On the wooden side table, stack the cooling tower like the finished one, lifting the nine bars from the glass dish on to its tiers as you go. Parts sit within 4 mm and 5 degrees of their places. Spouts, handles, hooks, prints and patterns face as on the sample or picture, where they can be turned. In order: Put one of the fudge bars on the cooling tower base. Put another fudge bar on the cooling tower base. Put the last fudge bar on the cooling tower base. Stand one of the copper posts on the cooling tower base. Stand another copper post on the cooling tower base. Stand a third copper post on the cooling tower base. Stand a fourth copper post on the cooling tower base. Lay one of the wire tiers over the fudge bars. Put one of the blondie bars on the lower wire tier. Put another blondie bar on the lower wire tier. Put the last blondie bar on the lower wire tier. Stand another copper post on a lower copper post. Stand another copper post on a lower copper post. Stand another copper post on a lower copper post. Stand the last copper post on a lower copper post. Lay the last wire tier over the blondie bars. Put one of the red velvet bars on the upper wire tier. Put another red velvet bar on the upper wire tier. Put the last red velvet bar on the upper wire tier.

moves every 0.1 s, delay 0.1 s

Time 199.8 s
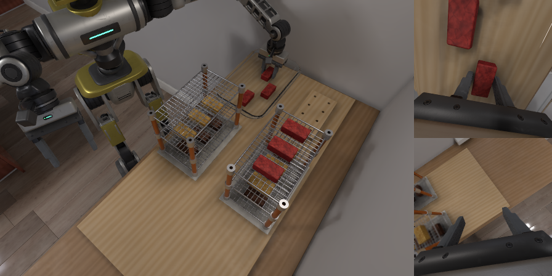C558 R418636321525586456413499450080e334593334 L564702457500600500422500562039e515623504

L500500500500500500497
hold
L500500500500500500497
hold
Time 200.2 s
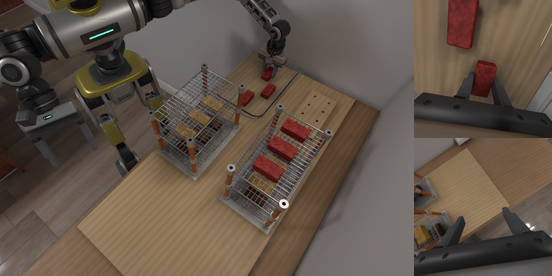C558 R418636321525586456413499450080e334593334 L564702457500600500422500562035e515623504

hold
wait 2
L500500500500500500497
L500500500500500500496
hold
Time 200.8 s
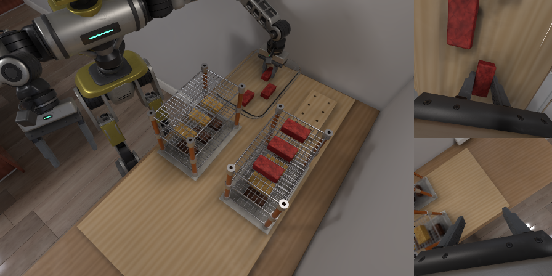C558 R418636321525586456413499450080e334593334 L564702457500600500422500562032e515623504

hold
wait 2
L500488500
L500474500
L499461499500496500500
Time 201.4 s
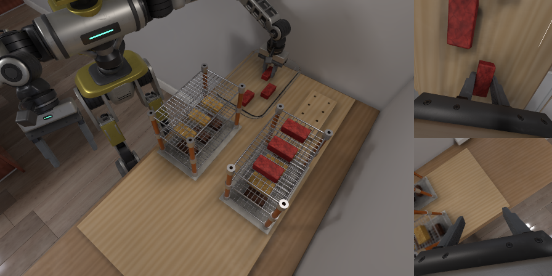C558 R418636321525586456413499450080e334593334 L564699457500600500422500562030e514624506

L498452499500492500500
L495449498500489500500
L492449497500487500500
L489450496500487500500e500502500
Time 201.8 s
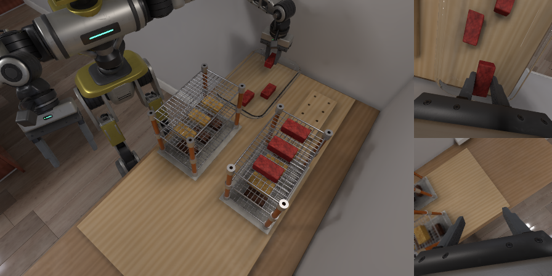C558 R418636321525586456413499450080e334593334 L563678456501600500414501551030e512624508

L485451494500487501500e502504497
L479454492500486501500
L475458490500487500500
L473468489501489500500
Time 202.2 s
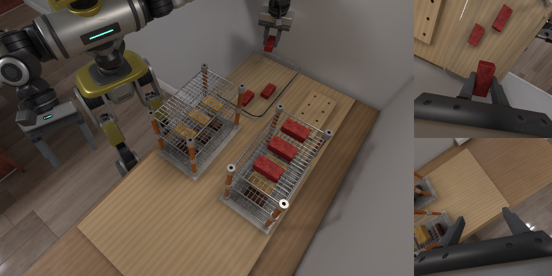C558 R418636321525586456413499450080e334593334 L555656454501600500405501532030e513625508

L473476489501490501500
Re501500500 L471480489500490501500e501491500
Re501500500 L464482486500489500500e499487502
L456486483500488501500e501488501
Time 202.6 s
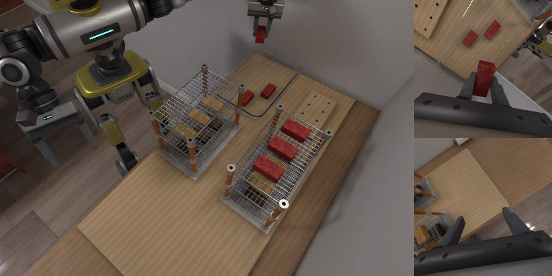C558 R418636321525586456413499450080e334593334 L542645449501600500401501516030e513621507

Re500499501 L453491481500487501500e503492497
L453495479500486500500
L453497476500487501500
L455496473499487501500
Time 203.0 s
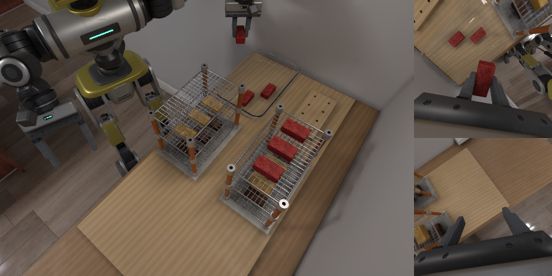C558 R418636321525586456413499450080e334593335 L521642440501600501400501496030e516618503

L458497469499486501500
L461497465500486501500
L465496460500487501500
L468496457499487500500e519483444
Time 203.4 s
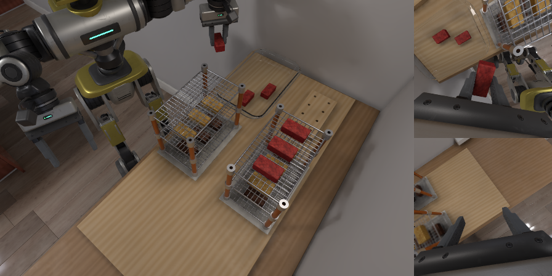C558 R418636321525586455413499450080e334593335 L503640427501600501403501476030e526614485

L472496455499486500500e514483443
L476496454500486500500e509485441
L481497451500486501500e503486444
L484496450499487501500e497481451
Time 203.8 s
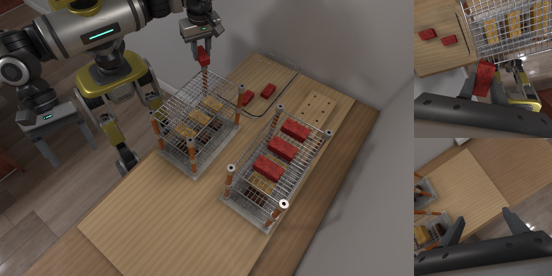C558 R418636321525586455413499450080e334593335 L490638407501600501410501457030e529607459

L487496450499487500500e493481454
L489496449499486500500
L490497448499486500500
L491498449499487500500
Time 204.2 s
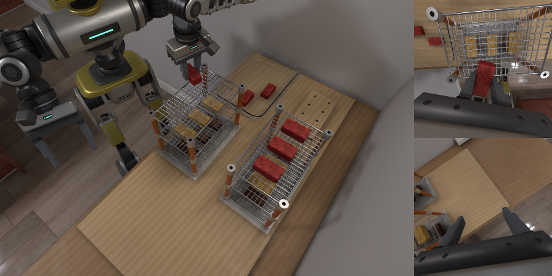C558 R418636321525586455413499450080e334593335 L484637384500600501421500439030e525600437

L491502449499487500500
L491508453499487500500
L494517467499489499500
L498521482499492499500
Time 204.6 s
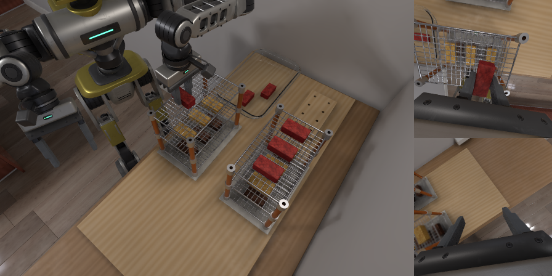C558 R418636321525586456413499450080e334593335 L479639364500600501434501425030e517600422

L501514493499495500500
hold
L501500500500500500500
hold
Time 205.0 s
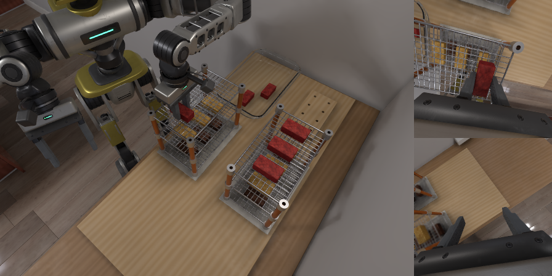C558 R418636321525586456413499450080e334593335 L479644361500600500438500421030e517601421

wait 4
L501500501
hold
hold
hold
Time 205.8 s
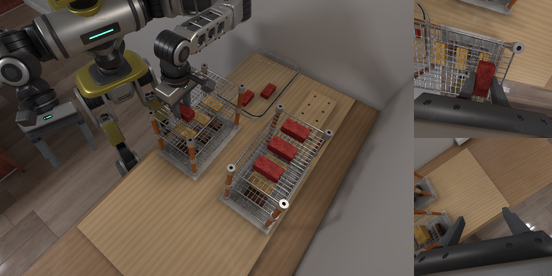C558 R418636321525586456413499450080e334593335 L479644361500600500438500421030e517601421

L499505500
L498509501
L499507501
L500502500499500500517
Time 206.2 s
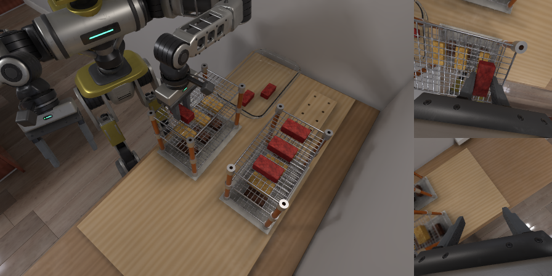C558 R418636321525586456413499450080e334593335 L479647361500600500438501421030e518603421

L500500500
hold
hold
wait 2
L500488500
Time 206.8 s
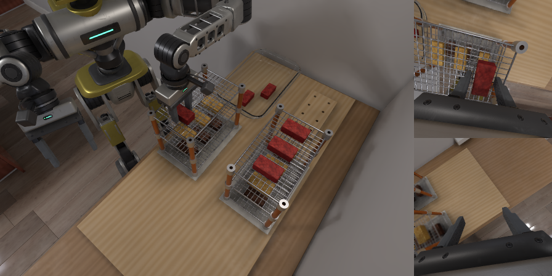C558 R418636321525586456413499450080e334593335 L479647361500600500438500421047e518603421

L501475501500501500500
L507467509500506500500
L514466519501510500500e504480520
L523480530500513500500e511485533
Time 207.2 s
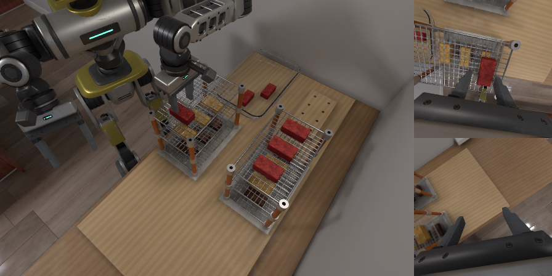C558 R418636321525586456413499450080e334593335 L482634365500600500432500427047e518596425

L529497538500516500497e518501542
L532507540500517501500e520512546
L532510540501516500500
L532511539501516500500
